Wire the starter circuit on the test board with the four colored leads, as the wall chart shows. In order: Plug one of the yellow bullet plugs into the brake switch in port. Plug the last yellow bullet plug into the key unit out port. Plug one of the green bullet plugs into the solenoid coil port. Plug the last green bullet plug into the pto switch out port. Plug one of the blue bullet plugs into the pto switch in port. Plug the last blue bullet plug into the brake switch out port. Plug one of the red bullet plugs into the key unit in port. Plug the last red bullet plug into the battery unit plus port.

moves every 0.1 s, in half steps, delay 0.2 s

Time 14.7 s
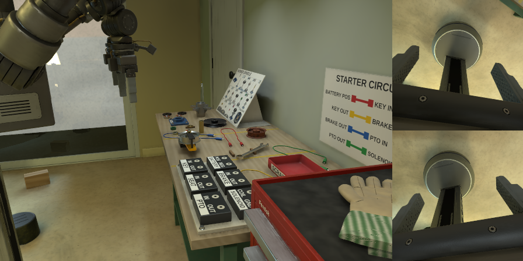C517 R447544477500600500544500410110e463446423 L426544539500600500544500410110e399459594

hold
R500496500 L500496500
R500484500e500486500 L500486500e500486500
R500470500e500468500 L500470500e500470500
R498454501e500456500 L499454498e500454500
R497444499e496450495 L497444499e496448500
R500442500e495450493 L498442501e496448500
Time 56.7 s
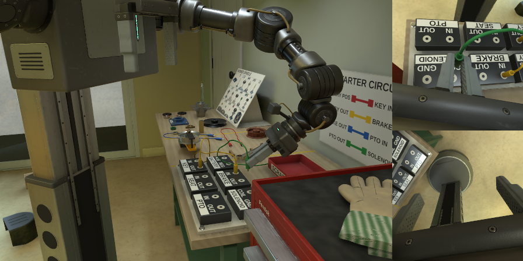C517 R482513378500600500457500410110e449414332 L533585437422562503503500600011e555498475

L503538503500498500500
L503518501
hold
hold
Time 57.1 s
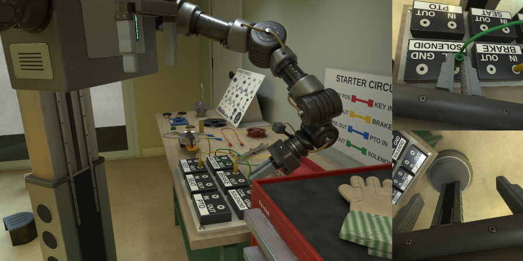C517 R482513378500600500457500410110e449414332 L534596437420560501501500600011e549508469

hold
L498500501
L498504501501500502500
L497512503501500504500
L497516503500500504500
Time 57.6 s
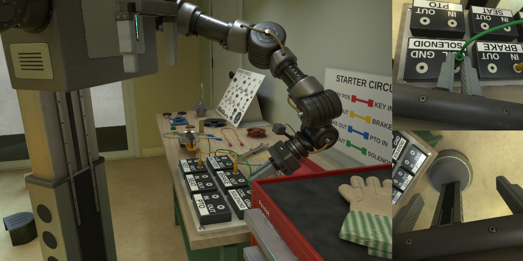C517 R482513378500600500457500410110e449414332 L534596437420561501501500600011e549508468

L500516500
L500514500
L500514500
L498512501
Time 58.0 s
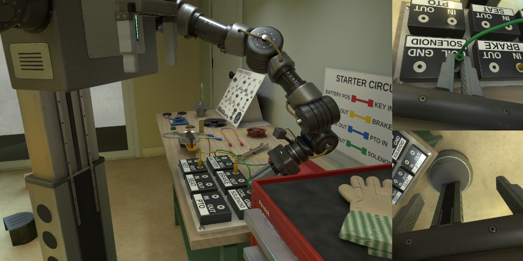C517 R482513378500600500457500410110e449414332 L534599438419559501501500600011e547511466

hold
hold
hold
hold
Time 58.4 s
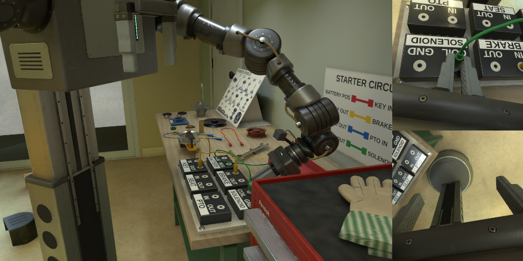C517 R481513378500600500457500410110e449414332 L534599438419558500501500600011e546512465

L498516501
L498522501
L498526501501500497500
L498528501
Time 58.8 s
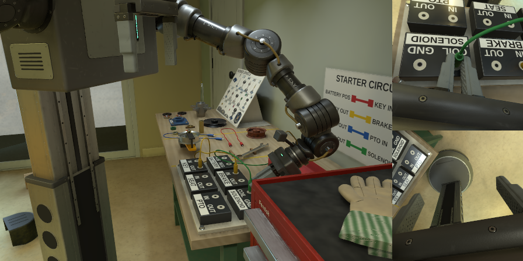C517 R482513378500600500457500410110e449414332 L534600438418558500501500600011e546513465

L498522501
hold
hold
hold
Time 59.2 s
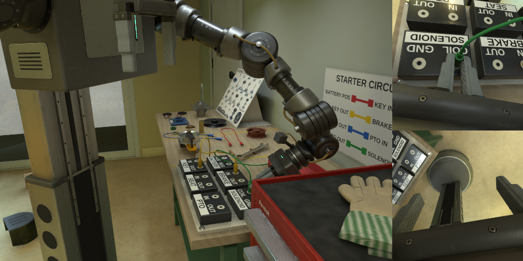C517 R481513379500600500457500410110e449414332 L534601438418558500501500600011e544515464

L498514501
L498504501
L498502501
L498500501
hold
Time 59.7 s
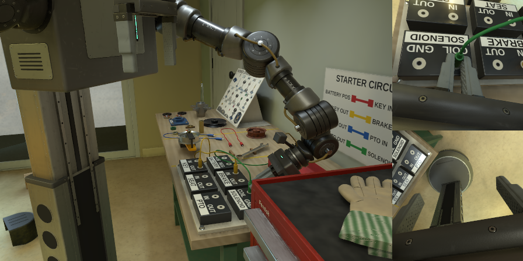C517 R481513378500600500457500410110e449414332 L534601438419559501501500600011e545514465

hold
L500498500500500500516
hold
hold
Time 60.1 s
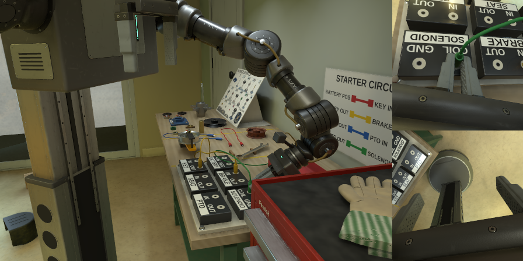C517 R482513378500600500457500410110e449414332 L534601438419559501501500600011e545513465

hold
L501500502
L511490502
L524478501
L542456503500500496500
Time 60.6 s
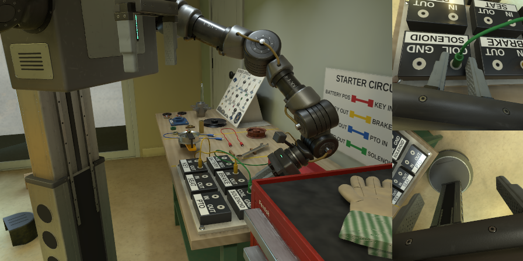C517 R482513378500600500457500410110e449414332 L534601438419559501501500600027e545513465

L550438508501498491500e525444510
L548422520501496480500
L538418532501496474500
L533422545501498465500
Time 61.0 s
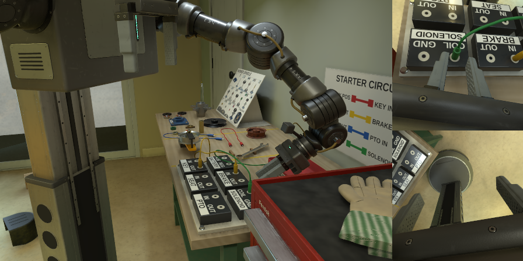C517 R482513378500600500457500410110e449414332 L541594438421561500500500600027e548507466

L530432555500498461500e549416648
L528446562501498459500e530422638
L526460567502496461500e516438623
L526476572502496461500e507458613
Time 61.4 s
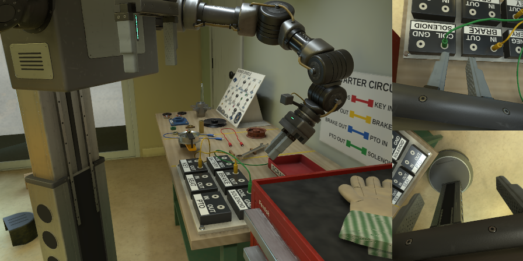C517 R482513378500600500457500410110e449414332 L549579446436577499498499600027e559490489

L529488579502496461500e499464608
L531500585502496461500
L531510591503494463500
L532516593502496461500
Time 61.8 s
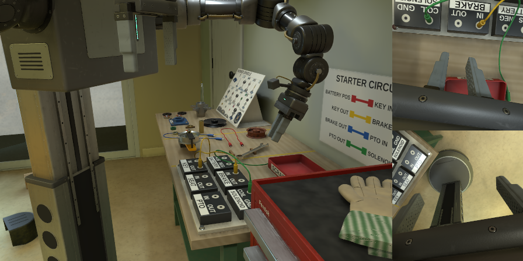C517 R482513378500600500457500410110e449414332 L554573460459591498495500600027e561480512

L531524591504496460500
L532532588504496460500
L531538586506496461500
L531542586506496461500
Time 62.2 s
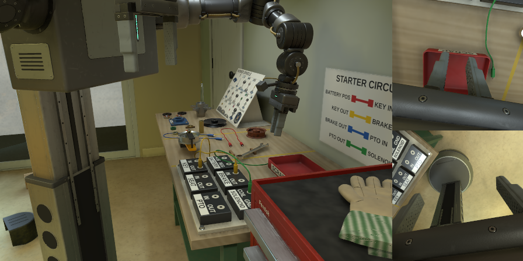C517 R482513379500600500457500410110e449414332 L561576478485599498492500600027e558478531

L530546583506496459500
L529550575504496460500
L525552570504496460500
L524554562506494459500
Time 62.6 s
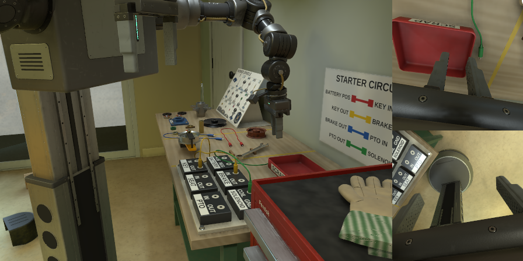C517 R482513378500600500457500410110e449414332 L567584494511599502489500599027e554482544

L520554552506494461500
L515554539506496466500
L512548530504498473500
L505540519504498481500
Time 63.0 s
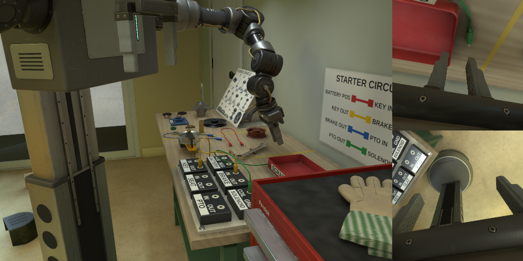C517 R482513378500600500457500410110e449414332 L572595506537593505485500599027e549491552

L502528512502498489500
L501516502500500496500
hold
hold
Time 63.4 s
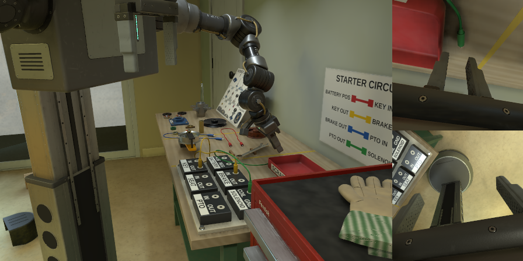C517 R482513378500600500457500410110e449414332 L573603511549587508484500599027e547498554

hold
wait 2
L502504499502500493493e495512504
L501510497501500487500e490526506
L500520500502500478500e485538506
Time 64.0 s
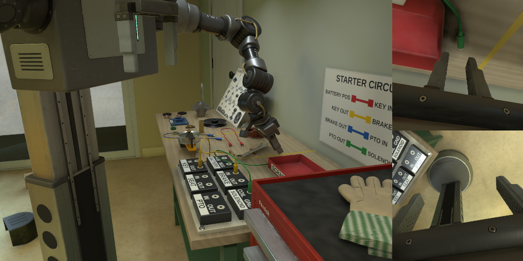C517 R482513378500600500457500410110e449414332 L574604511550586508484500599027e547498554

L500526500503500475500e490540497
L501530502504500477500e491540493
L500532500504500483500e493538488
L500528500503500490500e495528491
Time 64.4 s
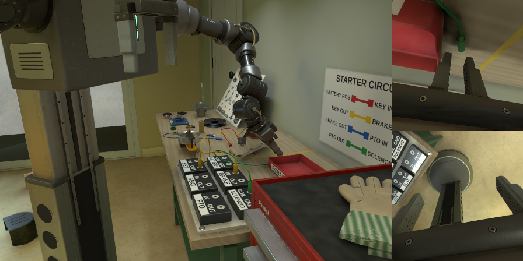C517 R482513378500600500457500410110e449414332 L574607511560580509484500599020e545505554

L499520498e496520495
L499510498e497510499
hold
L500500500
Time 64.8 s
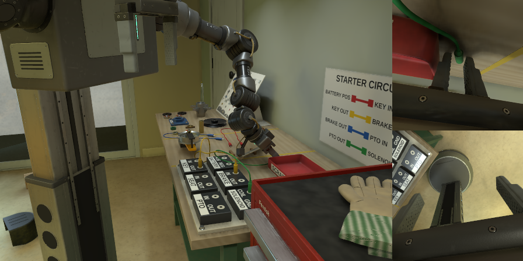C517 R482513378500600500457500410110e449414332 L574612511566574511484500599020e544511553

L500500500500500500480
hold
hold
hold
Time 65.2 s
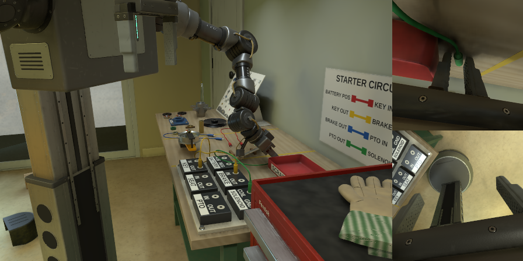C517 R482513378500600500457500410110e449414332 L574613511566574511484500599019e544511553

L500498500
L500492500499500503500
L499484498498500505500
L499472498496500517500
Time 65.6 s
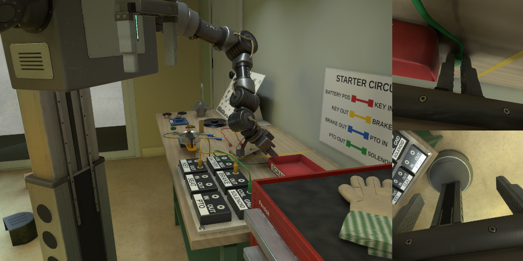C517 R482513378500600500457500410110e449414332 L574613511566574511484500599011e543511553

L500464500495500526500
L499460503496500529500
L499466503498500527500
L498480501498500518500
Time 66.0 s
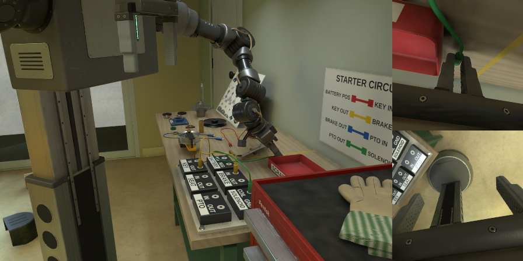C517 R482513378500600500457500410110e449414332 L574607510557582508484501599011e542508557

L500492500
hold
hold
hold
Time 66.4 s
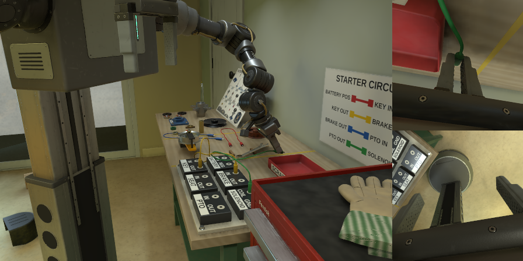C517 R482513378500600500457500410110e449414332 L574604510548587508484500599011e542504559

L497484497499498503500
L496468495498496505500
L492452486497490514500
L486446482496486523500
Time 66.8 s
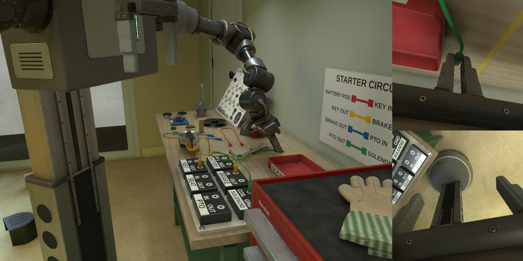C517 R482513378500600500457500410110e449414332 L573602510547588507484500599011e542504559

L484448476495480530500
L482454475493478533500
L478458470490476534500
L476462466490476534500
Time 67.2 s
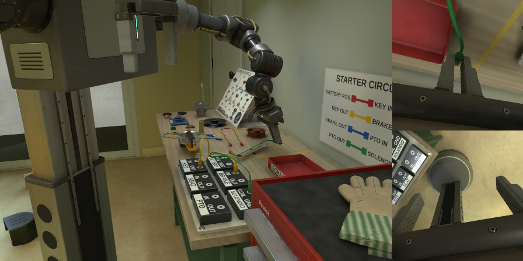C517 R482513378500600500457500410110e449414332 L571592507532594508474501596011e545498556

L472462461487476533500e516472481
L471464458486476531500e516464481
L467464453484476530500e513466484
L464464447484474530500e508482488
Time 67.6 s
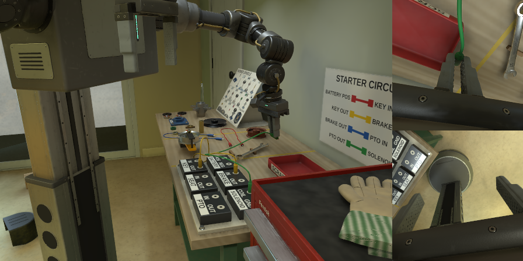C517 R482513378500600500457500410110e449414332 L566585500510599504458500591011e549493552

L461466444483474528500e505492492
L460468441481474529500
L458470437480474527500
L455472434480472525500
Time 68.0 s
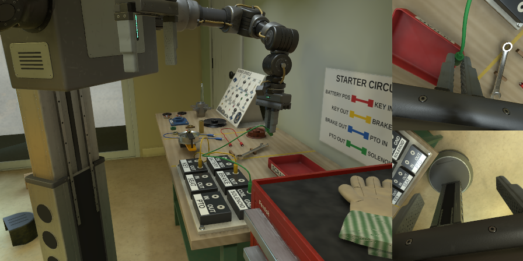C517 R482513378500600500457500410110e449414332 L559578490491599493443500582011e551489550

L453474428478472521500
L449476425478472521500
L448478422478470519500
L447482420477470518500
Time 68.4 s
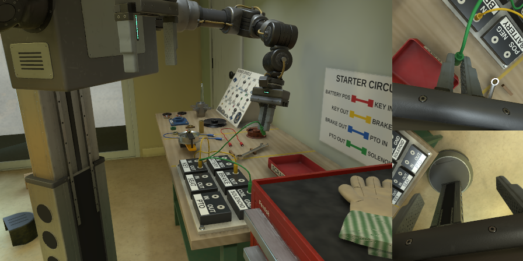C517 R482513378500600500457500410110e449414332 L550573477478595477429500570011e551490549

L446486416476468516500
L446490416478468515500
L443494413477468513500
L443500413476466511500
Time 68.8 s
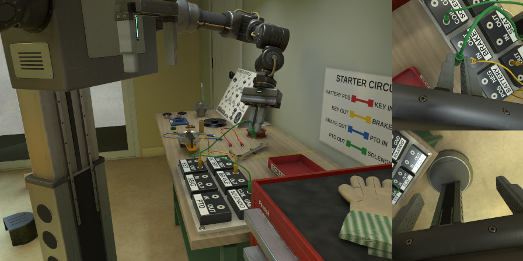C517 R482513378500600500457500410110e449414332 L539569461473587459416500554011e550494549

L444506412478466509500
L445512414479464506500
L447520418481464505500
L448528422482462503500e487580462
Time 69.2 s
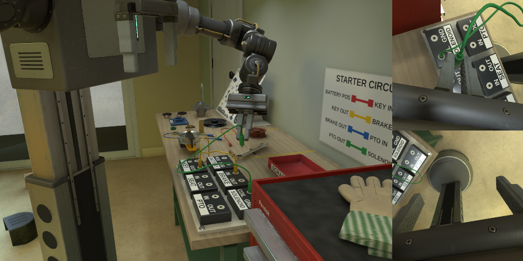C517 R482513378500600500457500410110e449414332 L528570444478578441406500534011e549503547

L454540426484462502500e478590459
L459550432486460501500e463604461
L462564440489460500500e443620469
L469574452490462497500e423624478
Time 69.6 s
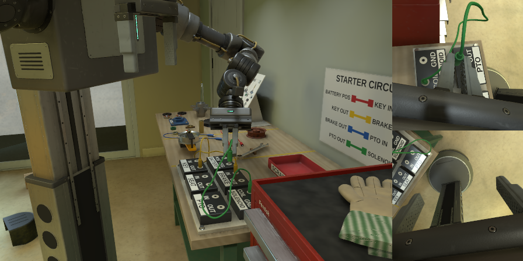C517 R482513378500600500457500410110e449414332 L518576429493570429400499510011e547518539

L477578468495470498500
L487576484499480496500
L495558491499490498500
L497540499
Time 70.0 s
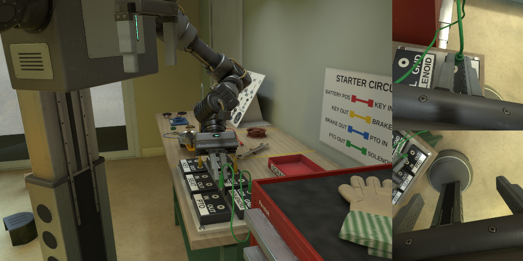C517 R482513378500600500457500410110e449414332 L513589420509566425401499487011e535540534

L500520500
hold
hold
hold
